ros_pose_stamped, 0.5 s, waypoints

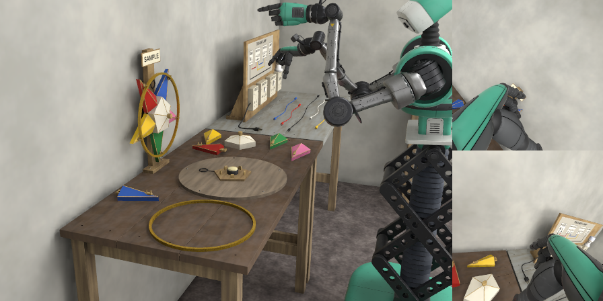R 616 -138 351, 45 6 -89, 74 -59 33, 72, tips 15 -12 123, 15 106 124, 6 44 74, -10 40 66, -21 39 60. L 555 158 610, 77 -63 -13, -64 -76 -10, 72, tips 15 12 123, 15 -106 124, 6 -44 74, -10 -40 66, -21 -39 60. Base. Camera 64 1928 720, 34 -88 -33, -93 -36 0
right_pose: {position: {x: 0.6159, y: -0.1385, z: 0.3507}, orientation: {x: 0.864, y: 0.446, z: 0.221, w: 0.079}}
right_gripper: {position: 0.0719}
right_thumb: {thumb_x: 0.0151, thumb_y: -0.0123, thumb_z: 0.1230}
right_index: {index_x: 0.0153, index_y: 0.1056, index_z: 0.1237}
right_middle: {middle_x: 0.0060, middle_y: 0.0437, middle_z: 0.0743}
right_ring: {ring_x: -0.0098, ring_y: 0.0402, ring_z: 0.0662}
right_little: {little_x: -0.0209, little_y: 0.0389, little_z: 0.0600}
left_pose: {position: {x: 0.5552, y: 0.1579, z: 0.6098}, orientation: {x: 0.696, y: -0.288, z: 0.630, w: 0.190}}
left_gripper: {position: 0.0719}
left_thumb: {thumb_x: 0.0151, thumb_y: 0.0123, thumb_z: 0.1230}
left_index: {index_x: 0.0153, index_y: -0.1055, index_z: 0.1238}
left_middle: {middle_x: 0.0060, middle_y: -0.0436, middle_z: 0.0743}
left_ring: {ring_x: -0.0100, ring_y: -0.0401, ring_z: 0.0664}
left_little: {little_x: -0.0210, little_y: -0.0386, little_z: 0.0597}
base: {forward: 0.0000, left: 0.0000, turn_left: 0.000}

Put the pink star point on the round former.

right_pose: {position: {x: 0.5135, y: -0.0842, z: 0.1279}, orientation: {x: 0.715, y: 0.636, z: -0.201, w: 0.209}}
right_gripper: {position: 0.0716}
right_thumb: {thumb_x: 0.0149, thumb_y: -0.0120, thumb_z: 0.1231}
right_index: {index_x: 0.0156, index_y: 0.1056, index_z: 0.1242}
right_middle: {middle_x: 0.0060, middle_y: 0.0437, middle_z: 0.0742}
right_ring: {ring_x: -0.0098, ring_y: 0.0402, ring_z: 0.0660}
right_little: {little_x: -0.0207, little_y: 0.0389, little_z: 0.0600}
left_pose: {position: {x: 0.5545, y: 0.1578, z: 0.6103}, orientation: {x: 0.696, y: -0.288, z: 0.630, w: 0.190}}
left_gripper: {position: 0.0716}
left_thumb: {thumb_x: 0.0150, thumb_y: 0.0120, thumb_z: 0.1231}
left_index: {index_x: 0.0156, index_y: -0.1056, index_z: 0.1242}
left_middle: {middle_x: 0.0060, middle_y: -0.0436, middle_z: 0.0742}
left_ring: {ring_x: -0.0101, ring_y: -0.0403, ring_z: 0.0663}
left_little: {little_x: -0.0207, little_y: -0.0385, little_z: 0.0597}
base: {forward: -0.0001, left: 0.0000, turn_left: 0.000}
